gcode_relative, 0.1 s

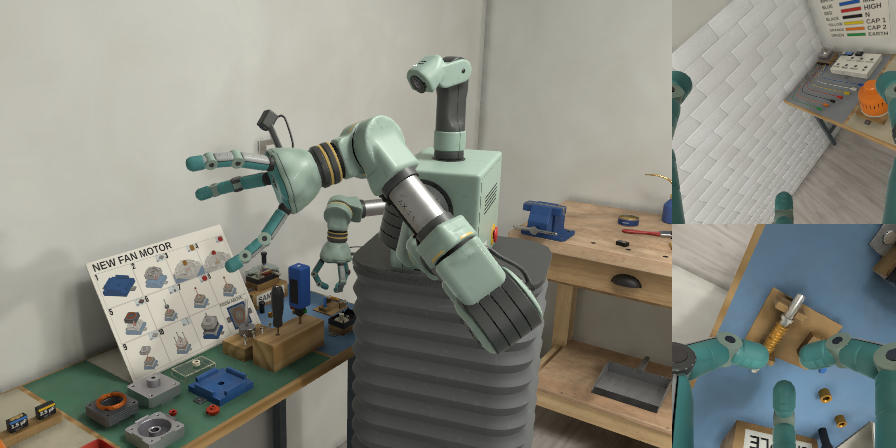R 417 -345 55, 3 10 -99, 27 96 10, 27, tips 0 -21 133, 18 11 133, -19 11 133. L 205 619 564, 74 60 -29, 63 -77 0, 142, tips 0 82 147, 71 -41 147, -71 -41 147. Base. Camera -266 1358 793, 35 -89 -28, -93 -37 0

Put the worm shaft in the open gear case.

T1 G91 G1 X0.0 Y0.2 Z-7.3 A0.0 B0.0 C0.0 S27.1
